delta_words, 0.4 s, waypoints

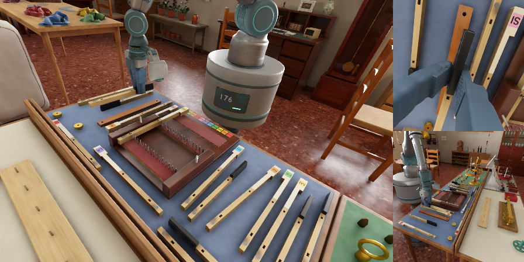R -193 379 745, -1 100 0, 71 1 -70, 11. Base. Camera 1196, 6 60 80, 100 -10 0

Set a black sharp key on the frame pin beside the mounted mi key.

R right 107 up 5 near 98 tipnear 1 ccw 2 tipright 1 close 11 B500500500
